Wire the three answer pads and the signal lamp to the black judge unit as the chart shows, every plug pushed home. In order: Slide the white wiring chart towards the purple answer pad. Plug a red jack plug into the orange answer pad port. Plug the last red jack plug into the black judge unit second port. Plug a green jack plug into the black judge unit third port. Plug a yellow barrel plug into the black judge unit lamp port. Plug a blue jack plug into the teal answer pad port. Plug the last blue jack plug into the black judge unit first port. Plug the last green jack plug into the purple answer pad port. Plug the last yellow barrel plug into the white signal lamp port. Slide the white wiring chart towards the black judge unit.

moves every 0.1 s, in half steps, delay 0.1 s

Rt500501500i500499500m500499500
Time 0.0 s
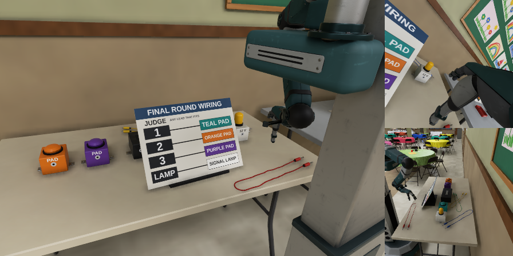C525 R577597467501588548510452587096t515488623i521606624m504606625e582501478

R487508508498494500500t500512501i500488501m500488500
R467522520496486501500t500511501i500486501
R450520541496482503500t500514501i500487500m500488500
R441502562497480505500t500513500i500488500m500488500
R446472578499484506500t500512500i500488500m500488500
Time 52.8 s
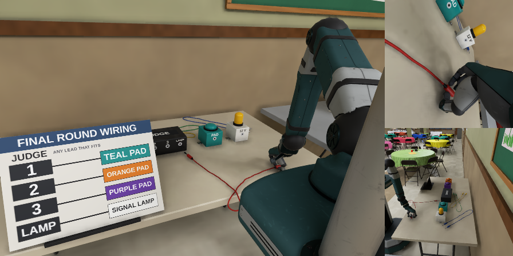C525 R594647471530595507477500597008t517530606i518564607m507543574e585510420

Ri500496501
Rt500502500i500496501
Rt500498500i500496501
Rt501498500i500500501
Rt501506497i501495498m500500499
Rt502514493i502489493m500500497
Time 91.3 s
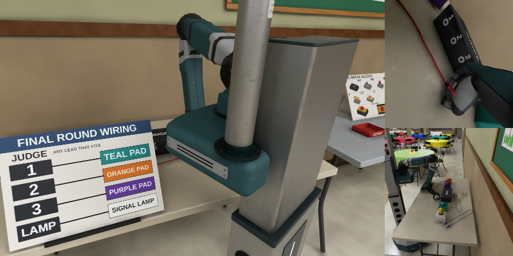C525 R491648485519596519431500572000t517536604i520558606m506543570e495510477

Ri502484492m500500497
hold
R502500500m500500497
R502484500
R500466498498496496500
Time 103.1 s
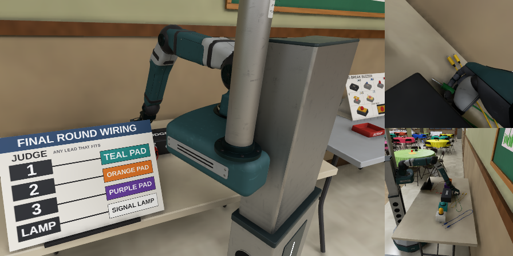C525 R432648528495600496449501586003t516534606i518559608m506544574e479520470

Rt503506497i502492495m500500499
Rt503514493i503486491m500500497
R504506500t504519490i504482488
R504506502m500500497
Ri504483489m500500497
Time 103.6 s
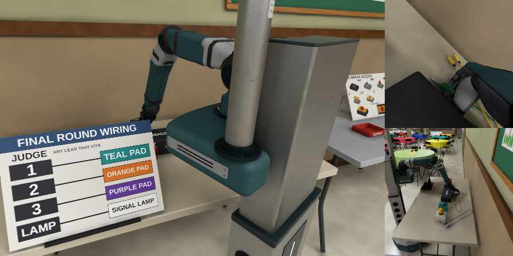C525 R432648528495600496449501586000t516535605i519557607m507544571e480520470

Rm500500497
Ri504482489m500500497
hold
Rt503518491m500500497
R502502500
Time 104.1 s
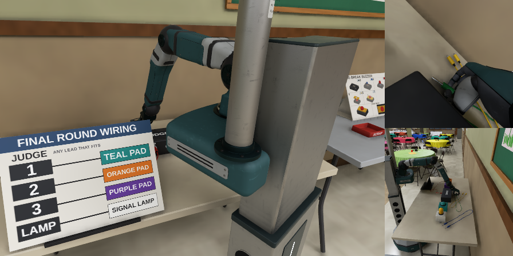C525 R432648528495600496449501586000t517536605i518557607m507544567e480520470

R502486500t503518490m500500497
R502462500498502502500
R496432498490512503500t504517491i504483489m500501498
R493414493479524506500t503513494i503486492m500501498
R492408483469536509500t502509496i502489494
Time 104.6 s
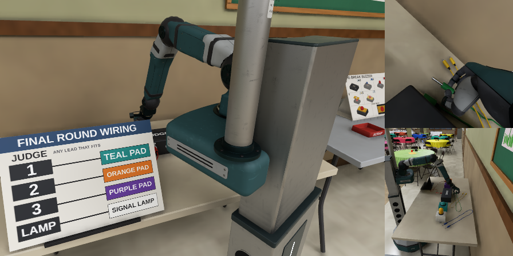C525 R432638528493599492454504589000t517536605i518557608m507545563e480513470

R501412470463546510500t502511495i502488493
R524426448463552510500t502513494i503486492
R548442431467554510500t503515492i504484490
R564460419473554509500t503517491i504483489
R572472414475550509500t503519489i504481487m500500501
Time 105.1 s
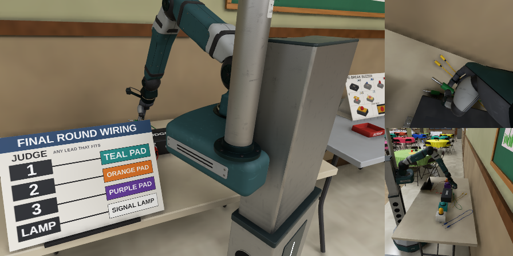C525 R437619515475592471492528596001t517535605i518557608m507545562e484493463

R577478410477548507500
R579482410479548508500
R579484410479548506500
R579490410479548506500
R580502412477552503500
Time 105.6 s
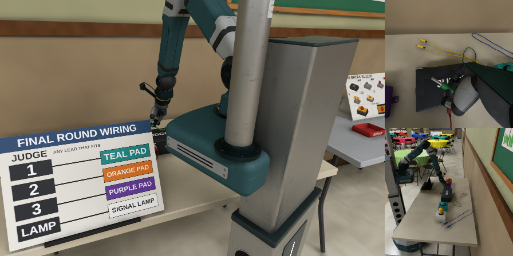C525 R455614492454584470529546584001t517535605i519557608m507545563e492477456

R580518418476556501500
R574542434472560497500
R564564451471558493500
R552578470471554491500t503517491i503483489
R542582485475548489500t503518490i503482488
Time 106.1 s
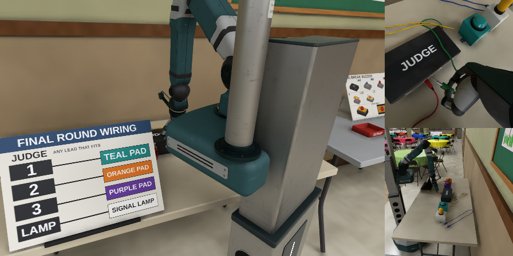C525 R473623475442579479564560547001t517535605i519557608m507545563e494476457

R528574499481536490500t504519489i504481487
R513562510487526492500
R500540520
R493524523498506500500t503515492i504484490m500500499
R494510517t502511495i502488493
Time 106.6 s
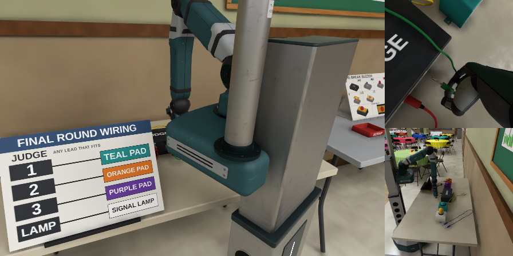C525 R477639477442580483577560522001t517535605i518557608m507545563e491491467

R497502508500500500500t502509496i502490495
hold
hold
hold
hold
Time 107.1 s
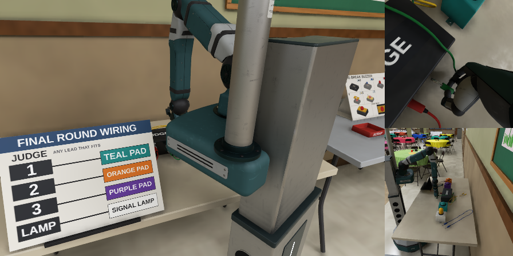C525 R477639478442580483577560522001t517535606i519557609m507545562e491493468

hold
hold
hold
hold
hold
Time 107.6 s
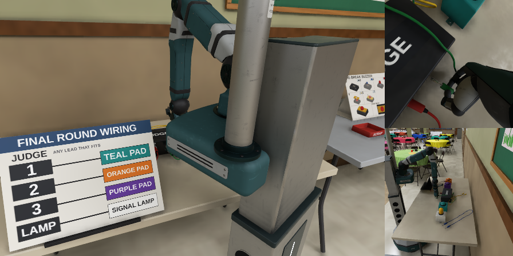C525 R477639478442580483577560522001t517535606i519557609m507545562e491493468

hold
hold
hold
hold
hold
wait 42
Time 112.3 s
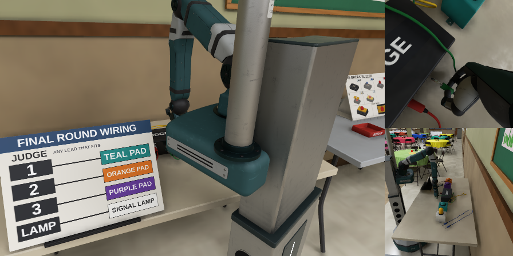C525 R477639478442580483577560522001t517535606i519557609m507545562e491493468

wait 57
R498498502
R497494506
R497492508498500500500
R499494510
R497496512
R495498511
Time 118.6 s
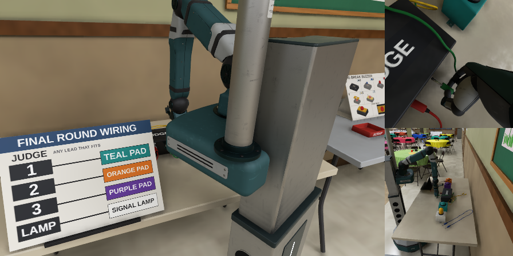C525 R476638479443580483577560521001t517535606i519557609m507545562e492492467

R495500511
R495500511
R497500512
hold
hold
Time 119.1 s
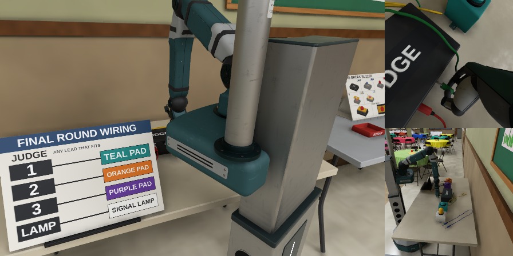C525 R475638482443580483577560521001t517535606i519557609m507545562e492492468

Rt502512494i502488492m500500501
Rt503514493i503486491
R498500502t502516492i501484490
R498498502500500500500t502518490i499483488
Ri503482488
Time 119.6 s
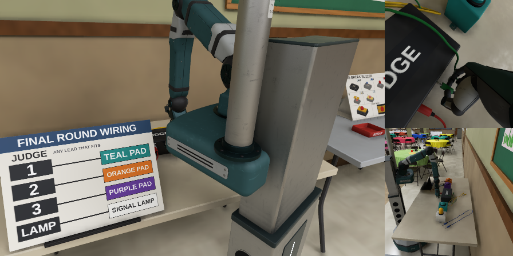C525 R475638483442580483577560521001t517535606i520557608m507545563e492492468

R500500500t503514493i502485491m500500499
Rt502510495i501489494
Rt502509496i502490494
hold
R500500502
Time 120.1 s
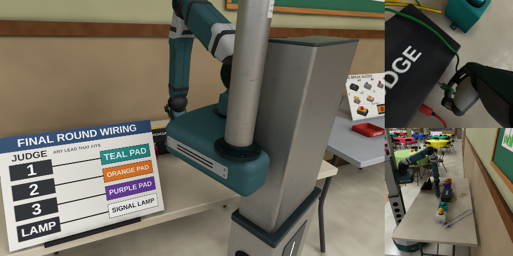C525 R475638483443580483577560521001t516535606i518557609m507545562e492492468

R498500504
R497500506i502489494
R495500509t503512494i503487492m500500501
R494500513t503514493i503486491
R492500515t504516491i504484489
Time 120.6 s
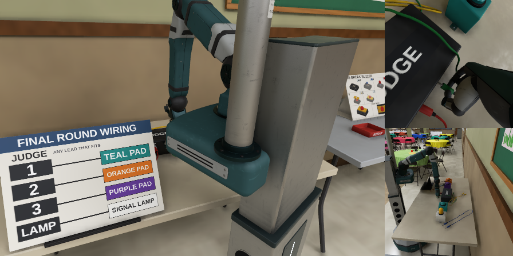C525 R475638483443580483577560521001t516535606i518557609m507545562e492492468

R494500513t504518490i504482488
R495500509t504520488i504480486
hold
hold
R497500508i504480486
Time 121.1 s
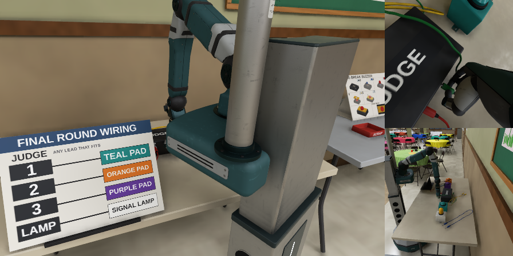C525 R474638485443580483577560521000t516536606i519557609m507545563e492493468

R497500510
R497500512500500500500
R496500516
R494500519
R492498521
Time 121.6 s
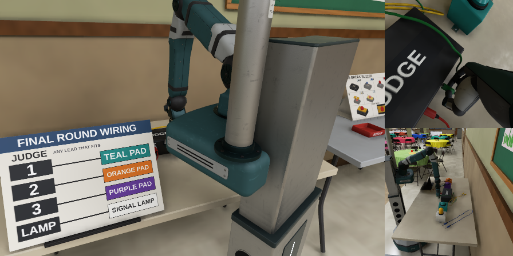C525 R474638485443580483578560520000t515536606i518557609m507545563e492493468

R491498525
R489500529
R491500525
R494498517
hold
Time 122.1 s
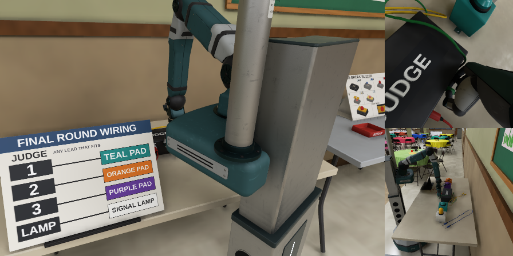C525 R473638488443580483578560520000t514536606i518557609m507545563e492493469

hold
R497500508t506517490i504483488m500500501
R500500502t505508496i502492494m500499505
R502500500t504497500i500504498m500498508
R502498500t503493502i499508499m500500506
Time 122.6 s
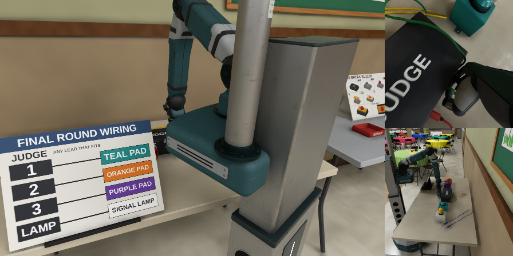C525 R473638488443580483577560520001t515535606i518558608m507544566e492493469

R504488498t503492502i499509499m500500506
R511476495i499507500m500500502
R513464491500502500500t500498499i499505500m500500503
R515456488t500501499
R512454483
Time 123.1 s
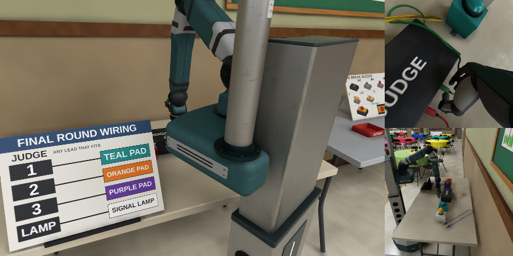C525 R475633486442580484578560520013t518527607i517568607m507544573e494489467

R510458481i500498501
R506474487
Ri500497500
hold
hold
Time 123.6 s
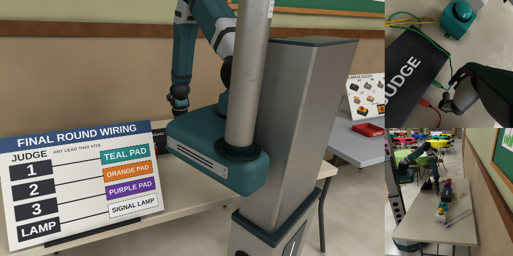C525 R477626483442580484578560520011t518529607i517566608m507544574e497481462

R490476515504496502500
R478452532511490505500
R462440552519480510500
R448446567525470511500
R433468579531460512500
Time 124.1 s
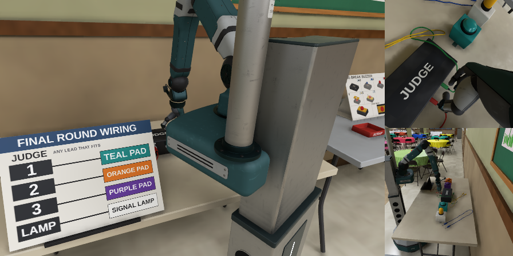C525 R472616491440579485572561533011t518529607i517566608m507544574e498476459

R426492584535452510500
R422514582538448506500
R420526582540448504500
R421536578540448503500
R419538575542450501500
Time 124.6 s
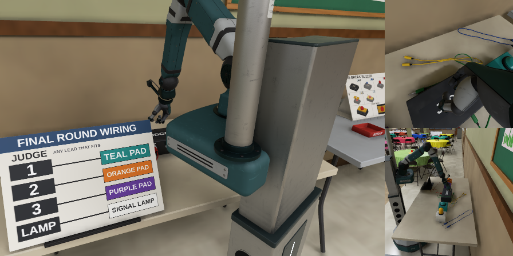C525 R452617512442580484544547577011t518529607i517566608m507544574e494482462

R419538575540452499500
R421540576539454494500
R425542578537456490500
R425544576534458488500
R430544569528462487500
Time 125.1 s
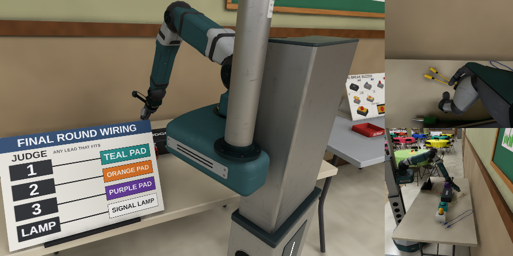C525 R432627533453588489507516598011t518529607i517566608m507544574e485502469

R438542564524466485500
R450536555518472486500
R461530544513478487500
R477518524509488493500
R493508509504496498500
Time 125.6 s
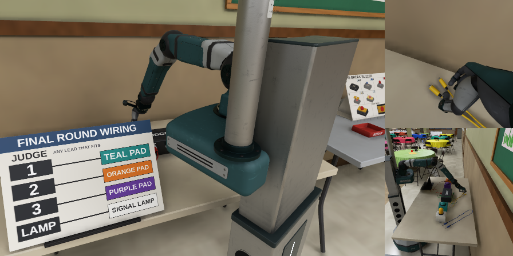C525 R419637547467594493481501598011t518529607i517566608m507544574e481524472

hold
hold
hold
hold
R500502498
hold
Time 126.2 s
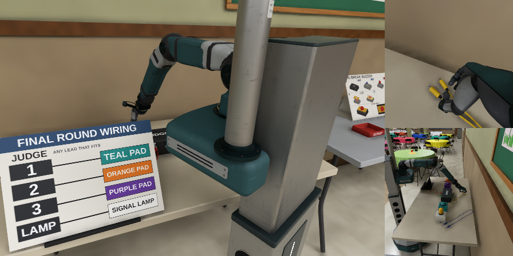C525 R419637547467594493481500598011t518529607i517566608m507544574e480526472

hold
hold
R486516496500498500500
R473530493500494498500
R471542493500494498500
R479542494500496500500
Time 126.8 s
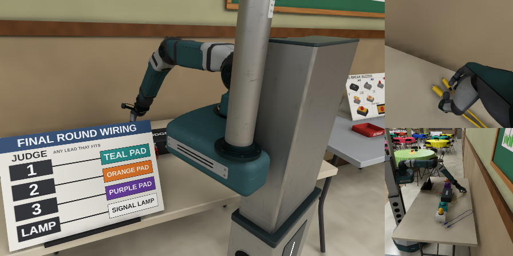C525 R416640546468594493479501598011t518529607i517566608m507544574e479530471

R490538497
R496526500
R500524498
hold
R502522496496500498500i499503503
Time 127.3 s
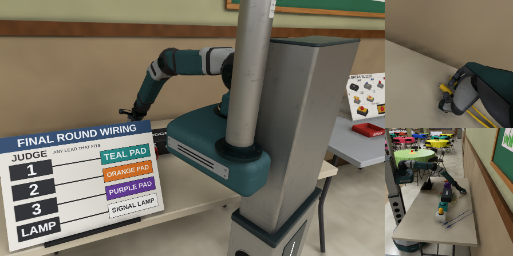C525 R413646546467594494477498597010t518529607i518563606m507544574e479539470

Ri499504503
Ri499505504
Rt500505500i500499503
Ri500498502
Ri500497501
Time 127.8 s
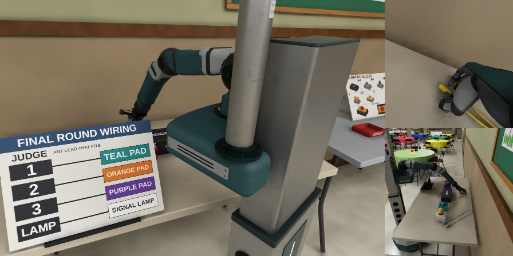C525 R414646547468594495477497597008t518530607i519562607m507544574e479539470

Rt500503500i500497501
Ri499497502
Rt501505496i500497499m500500499
Rt501513491i501491495m500500497
R497512492t501518489i503485489
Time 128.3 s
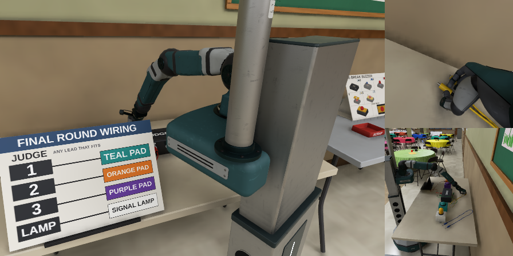C525 R414647547468595494477499597002t518533607i519557607m507544574e479539470

Rm500500497
Rt502519489i504482488m500500497
R499512494m500500497
Rt502519489m500500497
hold
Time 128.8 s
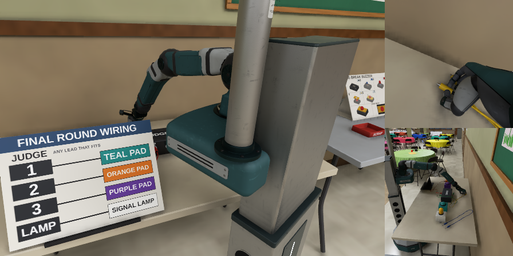C525 R414647546468595494477499597002t518534606i519557607m506545570e479539470

R499508494m500500497
R499492494
R503472490
R517446478499506506500t502518490i504483488m500500497
R535434460501510510500t501513493i503487491
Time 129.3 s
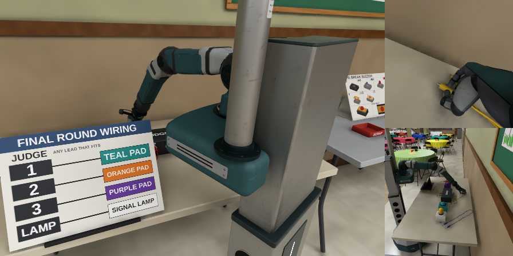C525 R414645545469595493477500597002t518534606i519557608m506545566e478536470

R553436442500514514500t500509496i502490494m500500497
R564446429498516516500t500511495i502488492m500500497
R571452421496520518500t501513494i503487491m500500498
R573456420492522517500t501515492i501485489
R575460420486526519500t503518490i499485488
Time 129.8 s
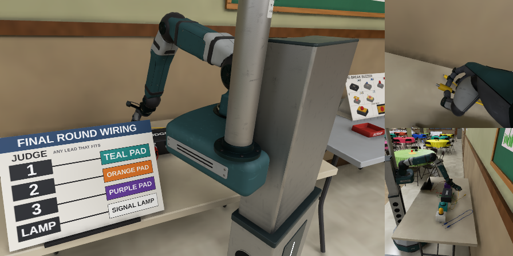C525 R427630531456590498490498599002t516534607i523556607m506545562e481508469

R577462422480530518500t503519490i502483487m500500501
R579466422476532517500
R581468423474534517500
R581472423472538517500
R583472423470540517500
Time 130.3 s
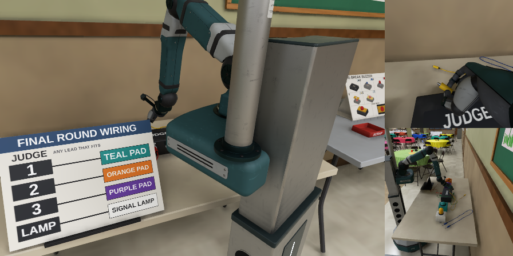C525 R446620511441581498516514598001t517534607i519557607m506545563e488490464

R585478423468544517500
R587484423468546515500
R589502427468546513500t503518490i504482486
R592520436467546508500
R586548453466544502500
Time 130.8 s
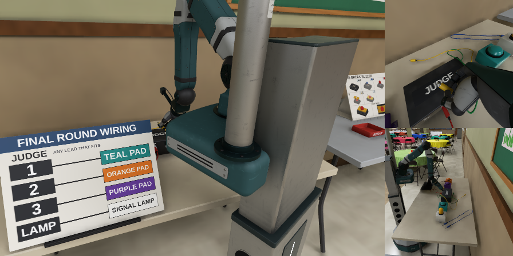C525 R468615491430571503546542578001t517535606i519557607m506545563e496479460

R580568469466540498500
R568578484470534495500
R557576492475526493500
R542568503481520494500
R527556513486514496500
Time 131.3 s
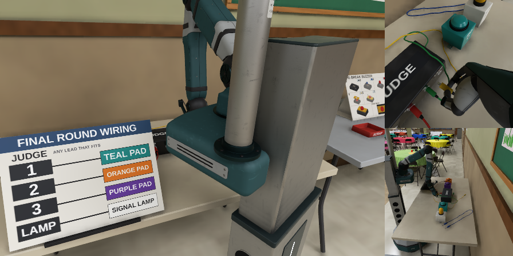C525 R486631483432573506567558545001t517535607i519557607m506545563e500489470

R511538523
R501522526t502516492i504483487
R498508518t501512495i503486490m500501499
R499502508t501507497i502490492
Rt501506498m500500499
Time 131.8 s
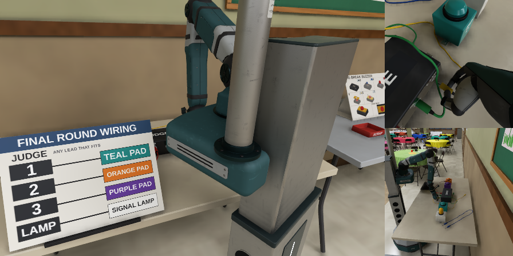C525 R488640488434575506571560538001t517534607i519557607m506545563e502496475

Rt502510495i502492496
hold
hold
hold
hold
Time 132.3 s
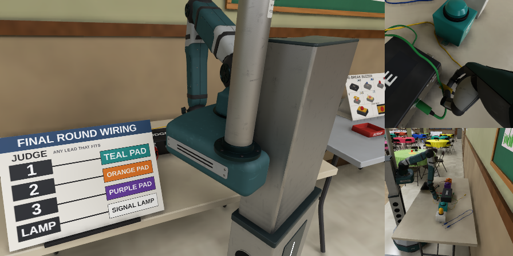C525 R488640488434575506571560538002t518534607i520557608m506545562e502496475

R500498502498502500500
R501496506
R501494508496502500500
R501492510496504500500
R501492510
